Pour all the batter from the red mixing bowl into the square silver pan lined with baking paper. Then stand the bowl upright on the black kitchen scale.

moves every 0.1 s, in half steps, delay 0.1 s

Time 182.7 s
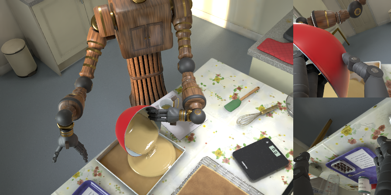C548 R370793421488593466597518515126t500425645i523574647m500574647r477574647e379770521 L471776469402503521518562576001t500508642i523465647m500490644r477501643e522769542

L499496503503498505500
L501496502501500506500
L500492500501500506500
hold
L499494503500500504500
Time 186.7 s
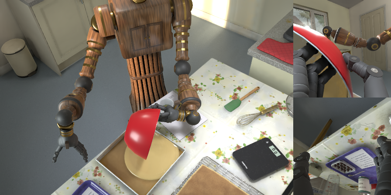C548 R370793421488593466597518515126t500425645i523574647m500574647r477574647e379770521 L470770469407462500493516598001t500508643i523465646m500489644r477501643e518784554

L498496504
hold
L499496503
hold
hold
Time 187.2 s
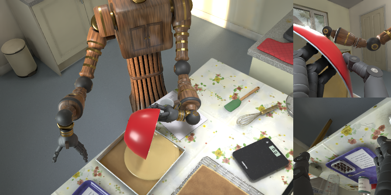C548 R370793421488593466597518515126t500425645i523574647m500574647r477574647e379770521 L469770469407462500493516598001t500508643i523465646m500489644r477501643e517785554

hold
hold
hold
hold
hold
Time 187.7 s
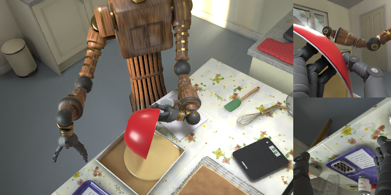C548 R370793421488593466597518515126t500425645i523574647m500574647r477574647e379770521 L470770469407462500493516598001t500508643i523465646m500489644r477501643e517784554

hold
hold
hold
hold
hold
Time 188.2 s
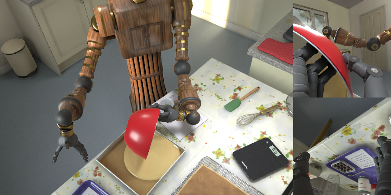C548 R370793421488593466597518515126t500425645i523574647m500574647r477574647e379770521 L470770469407462500493516598001t500508643i523465646m500489644r477501643e517784554

hold
hold
hold
hold
hold
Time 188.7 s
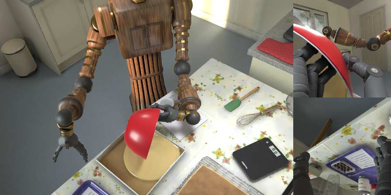C548 R370793421488593466597518515126t500425645i523574647m500574647r477574647e379770521 L470770469407462500493516598001t500508643i523465646m500489644r477501643e517784554

Lt500479487i500513498m500509496
hold
hold
hold
hold
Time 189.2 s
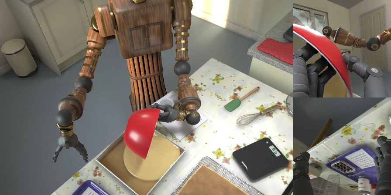C548 R370793421488593466597518515126t500425645i523574647m500574647r477574647e379770521 L470770469407462500493516598001t500508643i523465646m500489644r477501643e517784554

hold
hold
hold
hold
hold
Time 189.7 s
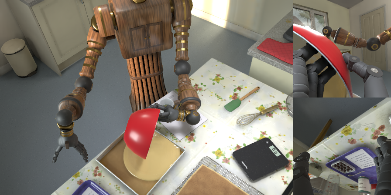C548 R370793421488593466597518515126t500425645i523574647m500574647r477574647e379770521 L470770469407462500493516598001t500508643i523465646m500489644r477501643e517784554

hold
hold
hold
hold
hold
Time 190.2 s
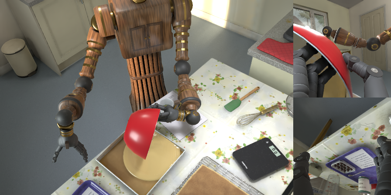C548 R370793421488593466597518515126t500425645i523574647m500574647r477574647e379770521 L470770469407462500493516598001t500508643i523465646m500489644r477501643e517784554

hold
hold
hold
hold
hold
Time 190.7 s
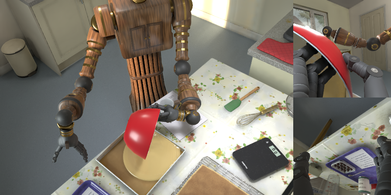C548 R370793421488593466597518515126t500425645i523574647m500574647r477574647e379770521 L470770469407462500493516598001t500508643i523465646m500489644r477501643e517784554

hold
hold
hold
hold
hold
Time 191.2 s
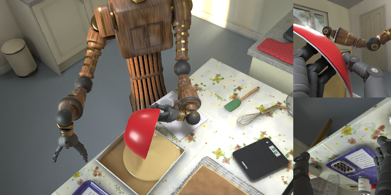C548 R370793421488593466597518515126t500425645i523574647m500574647r477574647e379770521 L470770469407462500493516598001t500508643i523465646m500489644r477501643e517784554

hold
hold
hold
hold
hold
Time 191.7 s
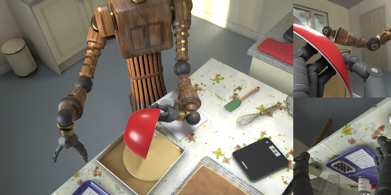C548 R370793421488593466597518515126t500425645i523574647m500574647r477574647e379770521 L470770469407462500493516598001t500508643i523465646m500489644r477501643e517784554

hold
hold
hold
hold
hold
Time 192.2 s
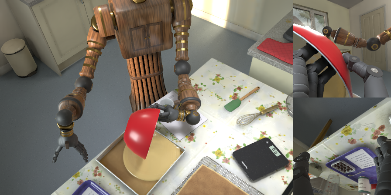C548 R370793421488593466597518515126t500425645i523574647m500574647r477574647e379770521 L470770469407462500493516598001t500508643i523465646m500489644r477501643e517784554

hold
hold
hold
hold
hold
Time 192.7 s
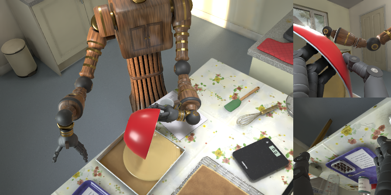C548 R370793421488593466597518515126t500425645i523574647m500574647r477574647e379770521 L470770469407462500493516598001t500508643i523465646m500489644r477501643e517784554

hold
hold
hold
hold
hold
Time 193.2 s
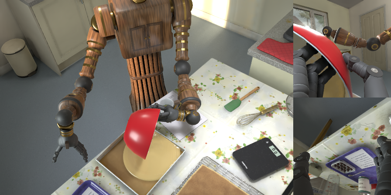C548 R370793421488593466597518515126t500425645i523574647m500574647r477574647e379770521 L470770469407462500493516598001t500508643i523465646m500489644r477501643e517784554

hold
hold
hold
hold
hold
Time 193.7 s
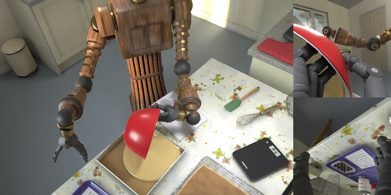C548 R370793421488593466597518515126t500425645i523574647m500574647r477574647e379770521 L470770469407462500493516598001t500508643i523465646m500489644r477501643e517784554

Lt500478486m500510495r500505498
hold
hold
hold
hold
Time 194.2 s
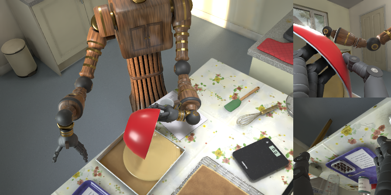C548 R370793421488593466597518515126t500425645i523574647m500574647r477574647e379770521 L470770469407462500493516598001t500508643i523465646m500489644r477501643e517784554

hold
hold
hold
hold
hold
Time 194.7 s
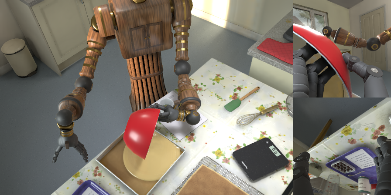C548 R370793421488593466597518515126t500425645i523574647m500574647r477574647e379770521 L470770469407462500493516598001t500508643i523465646m500489644r477501643e517784554

hold
hold
hold
hold
hold
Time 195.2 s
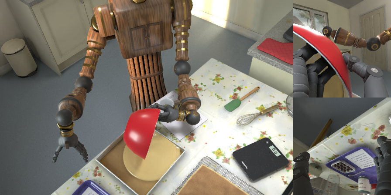C548 R370793421488593466597518515126t500425645i523574647m500574647r477574647e379770521 L470770469407462500493516598001t500508643i523465646m500489644r477501643e517784554

hold
hold
hold
hold
hold
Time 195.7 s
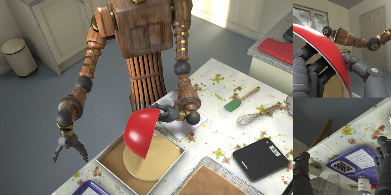C548 R370793421488593466597518515126t500425645i523574647m500574647r477574647e379770521 L470770469407462500493516598001t500508643i523465646m500489644r477501643e517784554

hold
hold
hold
hold
hold
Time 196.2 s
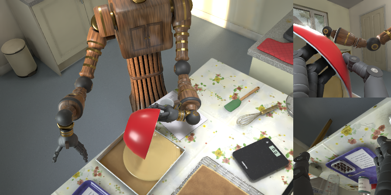C548 R370793421488593466597518515126t500425645i523574647m500574647r477574647e379770521 L470770469407462500493516598001t500508643i523465646m500489644r477501643e517784554

hold
hold
hold
hold
hold
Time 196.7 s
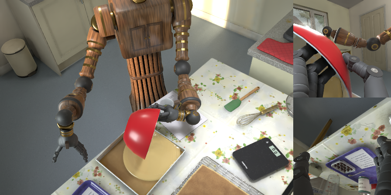C548 R370793421488593466597518515126t500425645i523574647m500574647r477574647e379770521 L470770469407462500493516598001t500508643i523465646m500489644r477501643e517784554

hold
hold
hold
hold
hold
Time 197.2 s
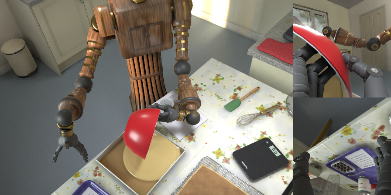C548 R370793421488593466597518515126t500425645i523574647m500574647r477574647e379770521 L470770469407462500493516598001t500508643i523465646m500489644r477501643e517784554

hold
hold
hold
hold
hold
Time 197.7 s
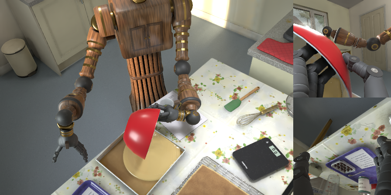C548 R370793421488593466597518515126t500425645i523574647m500574647r477574647e379770521 L470770469407462500493516598001t500508643i523465646m500489644r477501643e517784554

hold
hold
hold
hold
hold
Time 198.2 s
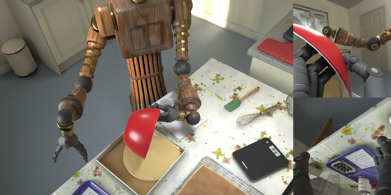C548 R370793421488593466597518515126t500425645i523574647m500574647r477574647e379770521 L470770469407462500493516598001t500508643i523465646m500489644r477501643e517784554

hold
hold
hold
hold
hold
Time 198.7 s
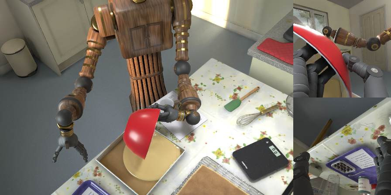C548 R370793421488593466597518515126t500425645i523574647m500574647r477574647e379770521 L470770469407462500493516598001t500508643i523465646m500489644r477501643e517784554

Lt500478486i500513499r500506498
hold
hold
hold
hold
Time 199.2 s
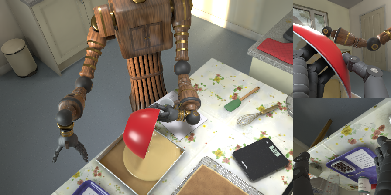C548 R370793421488593466597518515126t500425645i523574647m500574647r477574647e379770521 L470770469407462500493516598001t500508642i523465647m500489644r477501643e517784554

hold
hold
hold
hold
hold
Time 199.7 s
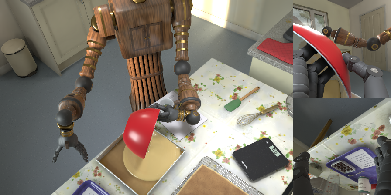C548 R370793421488593466597518515126t500425645i523574647m500574647r477574647e379770521 L470770469407462500493516598001t500508642i523465647m500489644r477501643e517784554

hold
hold
hold
hold
hold
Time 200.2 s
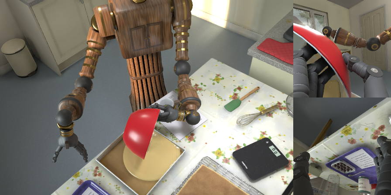C548 R370793421488593466597518515126t500425645i523574647m500574647r477574647e379770521 L470770469407462500493516598001t500508642i523465647m500489644r477501643e517784554

hold
hold
hold
hold
hold
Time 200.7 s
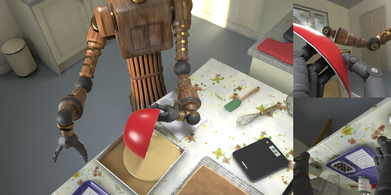C548 R370793421488593466597518515126t500425645i523574647m500574647r477574647e379770521 L470770469407462500493516598001t500508642i523465647m500489644r477501643e517784554

hold
hold
hold
hold
Lr500507496
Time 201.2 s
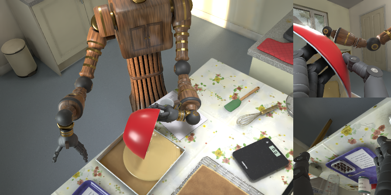C548 R370793421488593466597518515126t500425645i523574647m500574647r477574647e379770521 L470770469407462500493516598001t500508642i523465647m500489644r477501643e517784554

hold
hold
hold
hold
L502492496500500504500
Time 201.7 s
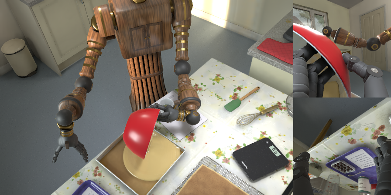C548 R370793421488593466597518515126t500425645i523574647m500574647r477574647e379770521 L470770469407462500493516598001t500508642i523465647m500489644r477501643e517784554

L505488493504500507500
L507484489506500510500
L508484486507500512500
L507484484507500512500
L508484486507500512500
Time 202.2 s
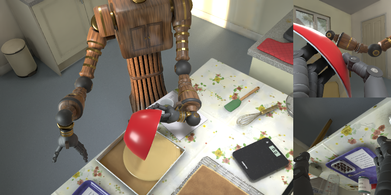C548 R370793421488593466597518515126t500425645i523574647m500574647r477574647e379770521 L472767465411455497493509599001t500508642i523465647m500489644r477500643e518782552

L510484485507500512500
L510484485508500514500
L510484485508500514500
L511486487507500512500
L509486488506500510500
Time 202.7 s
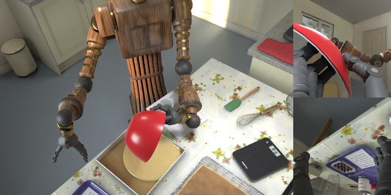C548 R370793421488593466597518515126t500425645i523574647m500574647r477574647e379770521 L475763460416446493492499600001t500508642i523465647m500489644r477500643e519779549

L507488492503500510500
L502492496
hold
hold
hold
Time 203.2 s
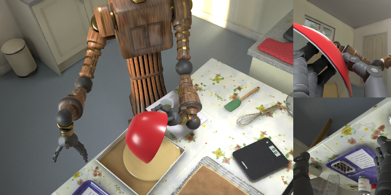C548 R370793421488593466597518515126t500425645i523574647m500574647r477574647e379770521 L476762459418443492492496600001t500508642i523466647m500489644r477500643e520777548

hold
hold
hold
hold
hold
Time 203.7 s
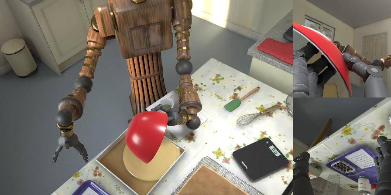C548 R370793421488593466597518515126t500425645i523574647m500574647r477574647e379770521 L476762459418443492492496600001t500508642i523466647m500489644r477500643e520777548

hold
hold
hold
hold
hold
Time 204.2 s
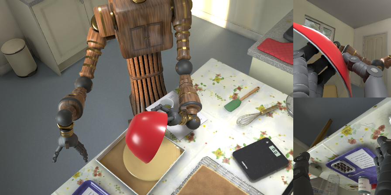C548 R370793421488593466597518515126t500425645i523574647m500574647r477574647e379770521 L476762459418443492492496600001t500508642i523466647m500489644r477500643e520777548

hold
hold
hold
hold
hold
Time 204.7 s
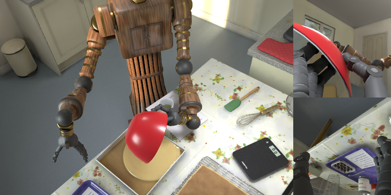C548 R370793421488593466597518515126t500425645i523574647m500574647r477574647e379770521 L476762459418443492492496600001t500508642i523466647m500489644r477500643e520777548

hold
hold
hold
hold
hold
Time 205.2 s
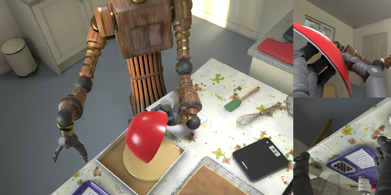C548 R370793421488593466597518515126t500425645i523574647m500574647r477574647e379770521 L476762459418443492492496600001t500508642i523466647m500489644r477500643e520777548

hold
hold
hold
hold
hold
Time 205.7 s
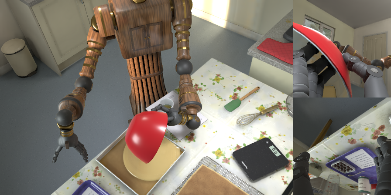C548 R370793421488593466597518515126t500425645i523574647m500574647r477574647e379770521 L476762459418443492492496600001t500508642i523466647m500489644r477500643e520777548

hold
hold
hold
hold
hold
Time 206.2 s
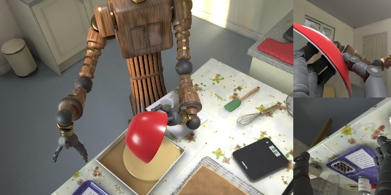C548 R370793421488593466597518515126t500425645i523574647m500574647r477574647e379770521 L476762459418443492492496600001t500508642i523466647m500489644r477500643e520777548

hold
hold
hold
hold
hold
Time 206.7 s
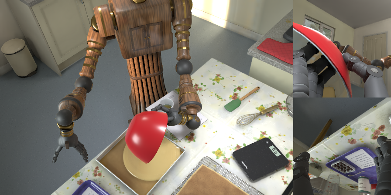C548 R370793421488593466597518515126t500425645i523574647m500574647r477574647e379770521 L476762459418443492492496600001t500508642i523466647m500489644r477500643e520777548

hold
hold
hold
hold
hold
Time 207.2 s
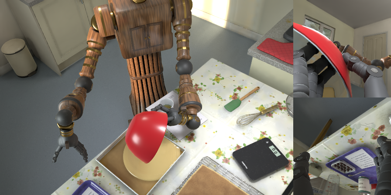C548 R370793421488593466597518515126t500425645i523574647m500574647r477574647e379770521 L476762459418443492492496600001t500508642i523466647m500489644r477500643e520777548

hold
hold
hold
hold
hold
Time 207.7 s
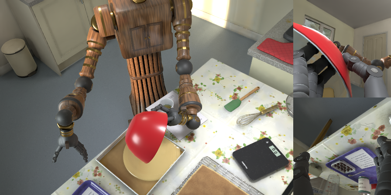C548 R370793421488593466597518515126t500425645i523574647m500574647r477574647e379770521 L476762459418443492492496600001t500508642i523466647m500489644r477500643e520777548

hold
hold
hold
hold
hold
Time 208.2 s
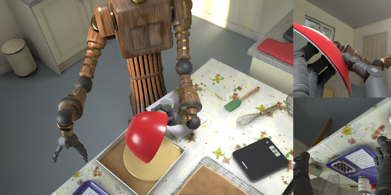C548 R370793421488593466597518515126t500425645i523574647m500574647r477574647e379770521 L476762459418443492492496600001t500508642i523466647m500489644r477500643e520777548

hold
hold
hold
Lt500479487r500507497
hold
